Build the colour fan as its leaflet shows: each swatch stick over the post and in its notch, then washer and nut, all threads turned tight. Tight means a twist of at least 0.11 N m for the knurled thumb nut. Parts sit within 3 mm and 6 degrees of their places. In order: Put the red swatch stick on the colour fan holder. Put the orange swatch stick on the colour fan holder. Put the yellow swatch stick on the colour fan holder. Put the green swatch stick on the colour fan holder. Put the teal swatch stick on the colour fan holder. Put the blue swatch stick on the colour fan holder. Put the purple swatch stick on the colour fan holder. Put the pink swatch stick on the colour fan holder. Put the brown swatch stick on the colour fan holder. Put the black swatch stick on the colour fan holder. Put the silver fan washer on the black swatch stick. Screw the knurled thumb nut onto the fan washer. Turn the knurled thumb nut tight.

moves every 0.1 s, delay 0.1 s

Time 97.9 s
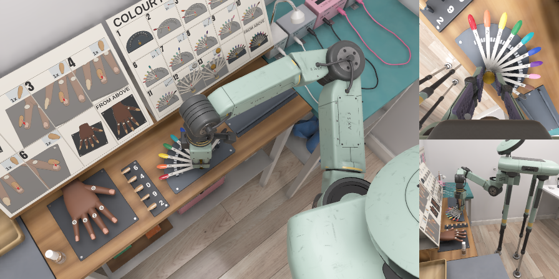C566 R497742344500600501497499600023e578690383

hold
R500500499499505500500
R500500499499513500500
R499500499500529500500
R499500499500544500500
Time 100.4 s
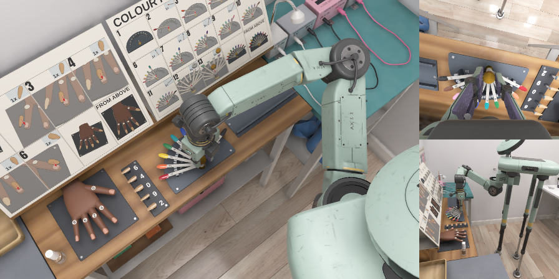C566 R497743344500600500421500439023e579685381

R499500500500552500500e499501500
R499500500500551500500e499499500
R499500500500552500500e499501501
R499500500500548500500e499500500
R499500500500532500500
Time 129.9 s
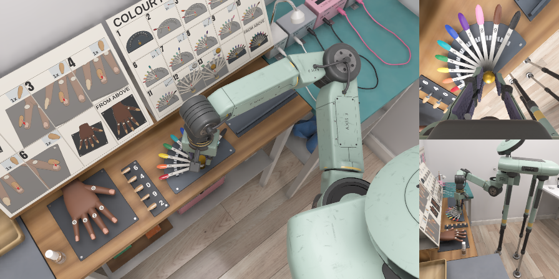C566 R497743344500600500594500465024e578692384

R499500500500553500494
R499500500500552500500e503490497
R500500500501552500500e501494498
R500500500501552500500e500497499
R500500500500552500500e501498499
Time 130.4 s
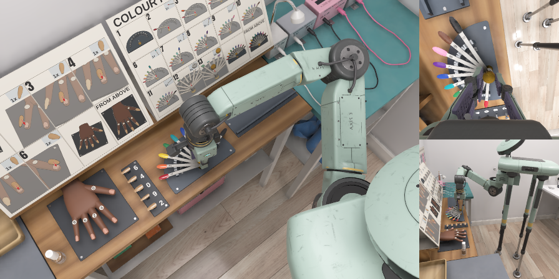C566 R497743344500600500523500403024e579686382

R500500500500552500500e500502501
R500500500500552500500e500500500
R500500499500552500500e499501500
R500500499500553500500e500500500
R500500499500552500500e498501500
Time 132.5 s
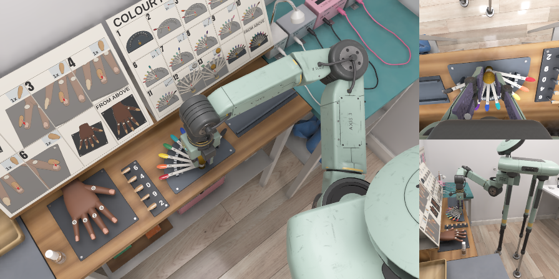C566 R497743344500600500415500448023e579687382

hold
R500500500500501500513
hold
hold
hold
hold
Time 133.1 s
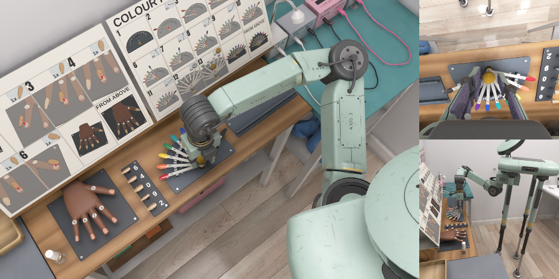C566 R497743344500600500414500448036e579687382

hold
R500498500500500500540
R500491500500499500540
R500482499500499500540
R503469496500500500540
R508461491500501500540
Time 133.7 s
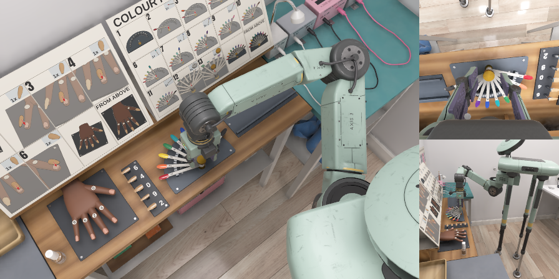C566 R497738344500600500415500448055e579683381

R515463480500500500540
R521471472500500500540e507486493
R521480473500500500540
R518487477500500499534
R513492483
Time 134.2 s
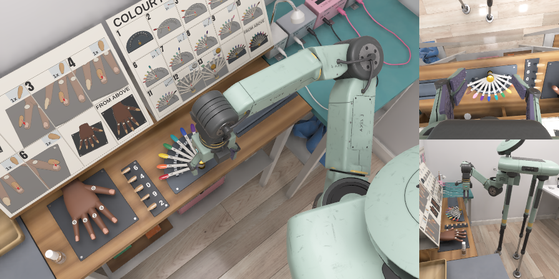C566 R506721332499600500415499448099e583676377

R508495490
R504498496499500500500
hold
hold
hold
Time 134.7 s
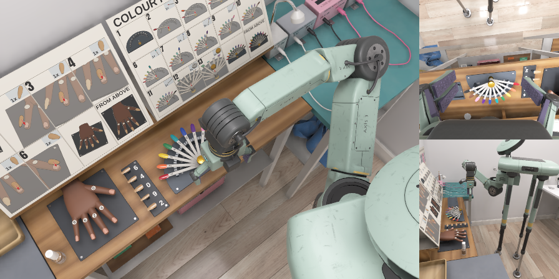C566 R509720329500600500415500448119e584675376

hold
hold
hold
hold
hold
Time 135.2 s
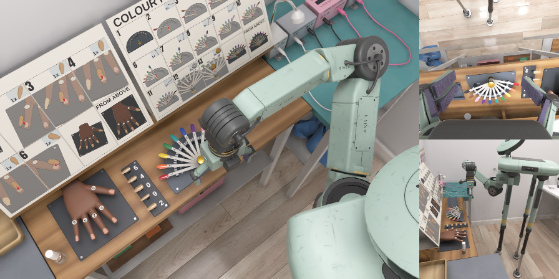C566 R509720328500600500415500448119e584675376

hold
hold
hold
hold
hold
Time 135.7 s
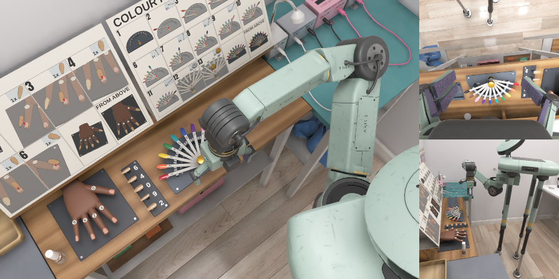C566 R509720328500600500415500448119e584675376

done
